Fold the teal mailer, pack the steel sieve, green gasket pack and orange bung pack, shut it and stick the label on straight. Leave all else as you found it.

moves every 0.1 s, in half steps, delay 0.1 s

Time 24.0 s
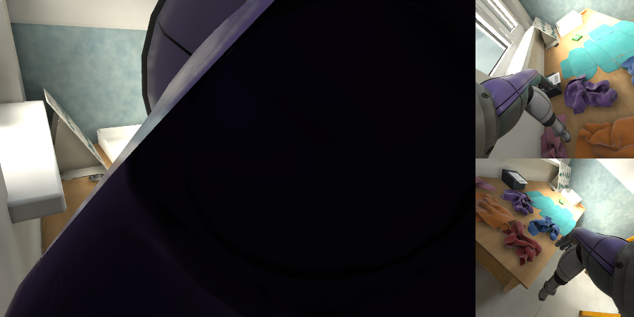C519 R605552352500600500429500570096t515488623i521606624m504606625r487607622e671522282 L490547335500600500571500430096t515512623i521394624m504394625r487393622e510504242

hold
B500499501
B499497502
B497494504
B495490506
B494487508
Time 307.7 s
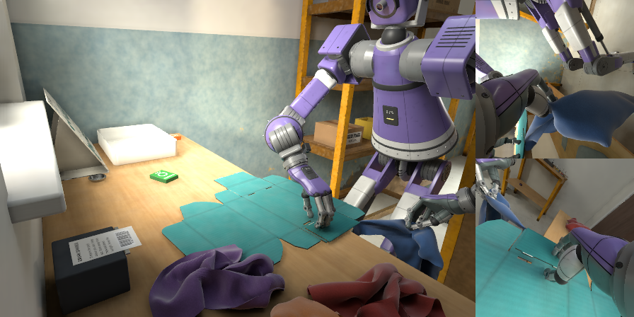C519 R552600423506599491554490417037t521525622i521576625m504577625r488576622e546558517 L625613431441580492513500401000t498454620i520459622m509448628r487452622e712547443

hold
hold
L494502499499502496500
L486500498
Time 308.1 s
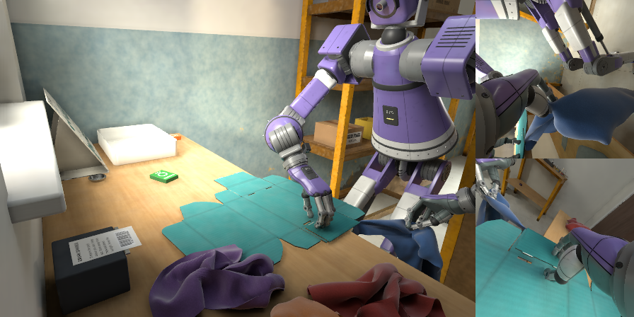C519 R552600423506599491554490417037t521525623i521576626m504577625r488576622e546558517 L625613431441580492513500401000t498454620i520459622m509448628r487452622e712547442

Rt494494502 L483498496
R498532502496500499500t494492502i500501500m500501500r500502500 L483498496
R497530505489500494500t494491502i500502500
R497528505482500489500t494490502i500503500m500502500r500503500
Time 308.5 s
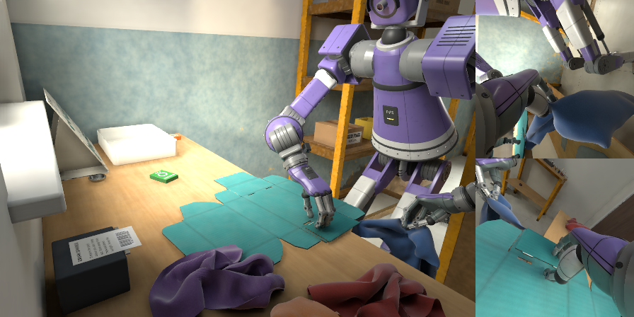C519 R552599423506599490554488417037t521524623i521576625m504577625r488577622e546559518 L621612431442581493512500401000t498454620i520460622m509447628r487452622e710548440

R498526502478500485500t492485502i500506500m500505501r500504500
R498524502476498486500t491485502i500502500m500503501r500502500
R500522500478498485500t489478501i500506500m500509501r500506500
R500522498478500485500t488477500m500508500
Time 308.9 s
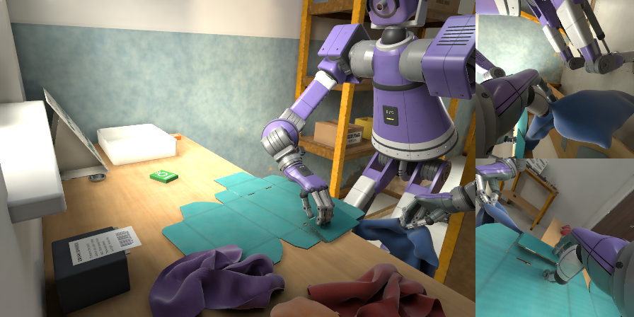C519 R552598423516596475552471420044t521521623i521580625m504581626r488581622e548562523 L621612431442581493512500401000t498454620i520460622m509447628r487452622e710548440

R500524498484500490500t487476500
R500528500t486476499m500502500
Rt485476498m500498500
Rt484475497i499500500m500497500
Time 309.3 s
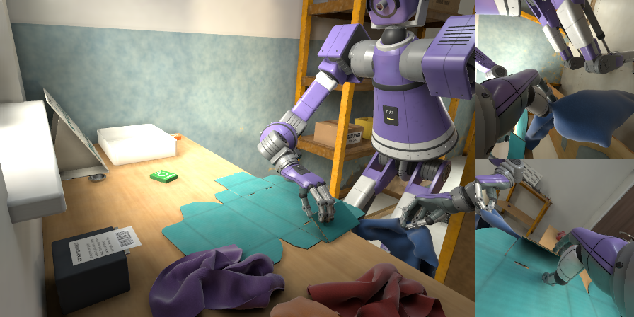C519 R553597422521592468550462422056t520516624i521585625m504588626r488585622e549563524 L621612431442581493512500401000t498454620i520460622m509447628r487452622e710548440

Rt483475497
Rt483475497
Rt492490500i500498500r500495500 L497502496
Rt495499500i500496500m500498499 L495502497
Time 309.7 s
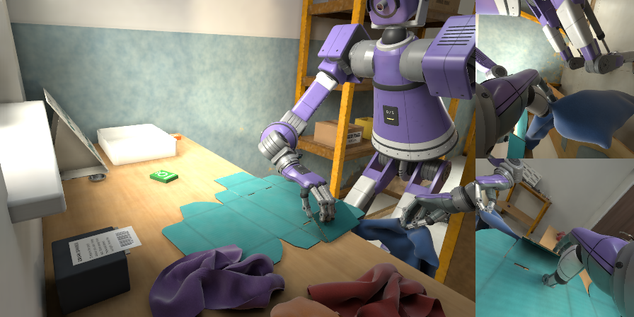C519 R553597422521593469550462422057t519514624i520585625m504586626r488585622e550563524 L621612431442581493512500401000t498454620i520460622m509447628r487452622e710548440

Rt496500500r500499500
Rt495499501i500497500m500497500
Rt495500501i500494500m500495500r500499500
Rt494498501r500499500
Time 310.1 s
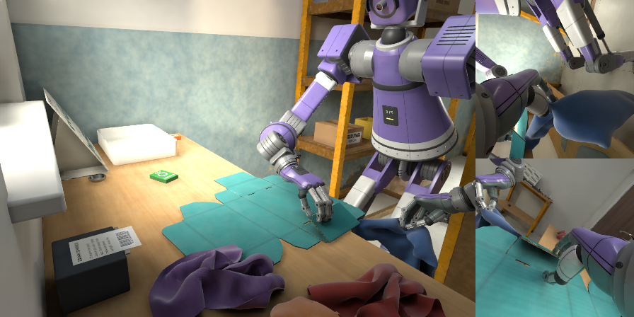C519 R552598423521593469550463422048t521520623i521582625m504584625r488583622e549563524 L621613431442581493512499401000t498454620i520460622m509447628r487452623e710549440

Rm500496500
Rt494496501m500497500
Ri500497500
Rm500498500
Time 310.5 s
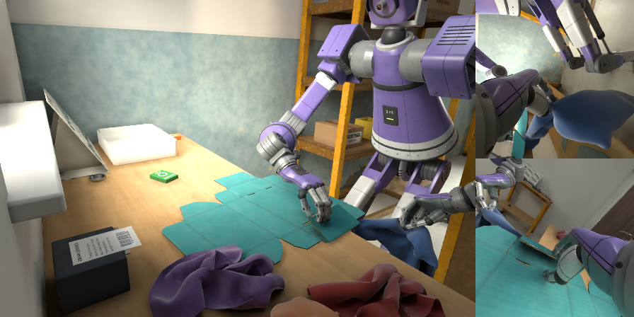C519 R552598422521593469550463422042t521522623i521578626m504580625r488582622e549563524 L621613431442581493512500401000t498454620i520460622m509447628r487452623e710548440

hold
hold
Rt494494502
hold
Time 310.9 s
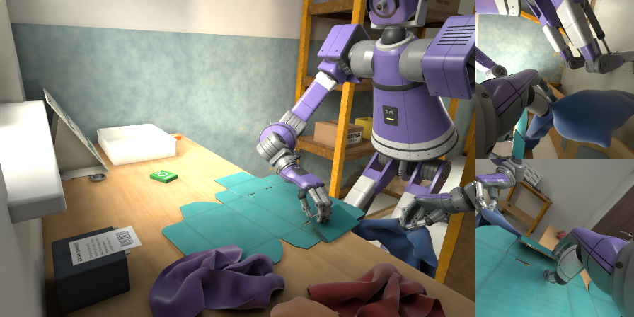C519 R552598422521593469550462422041t521523623i521577626m504579625r488582622e550563524 L621613431442581493512500401000t498454620i520460622m509447628r487452623e710548440

R506522497493500497500t495493502i501500500m500499500
R507518495489500494500t495488502i500505500m500504500r500503500
R507514493487500492500t495490501i500504500m500503500r500500499
R508514489487500494500t495484501i500509500m500508500r500505500
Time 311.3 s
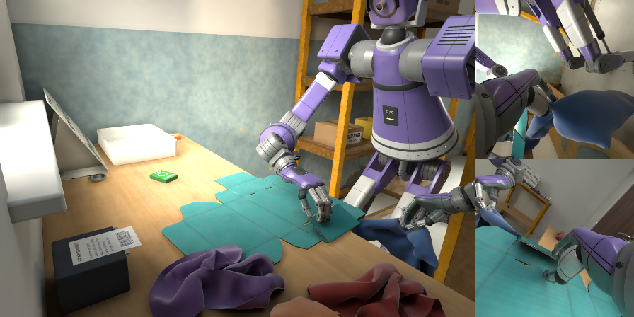C519 R552597422523591465549458424045t520521623i521580626m504581625r488584622e551564524 L621613431442581493512500401000t498454620i520460622m509447628r487452623e710548440

R510514486491500495500t494490501i500502500m500502500r500499500
R514516484t493484501i500506500m500507500r500505500
R514518484498500500500t492488501i500501500m500502500r500501500
R515520481500500502500t491483500i500507500m500507500r500507500
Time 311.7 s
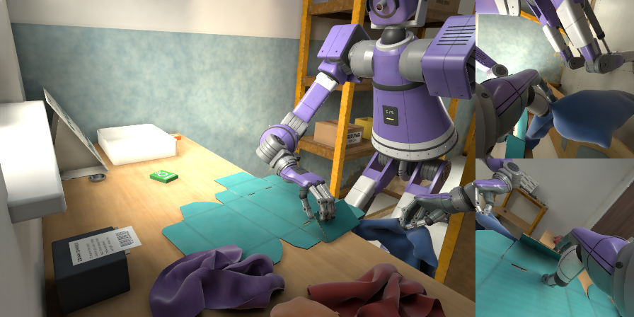C519 R554596420525589462548455425061t520511624i521586626m504587625r488587622e551565523 L621613431442581493512500401000t498454620i520460622m509447628r487452623e710548440

R513522482500498502500t490478498i500511500m500510500r500510500
R508526489t490477496i500513500m500514500r500513500
Rt489471490i500516497m500516499r500514499
R500532502496500499500t489472489i500511496m500512498r500511498
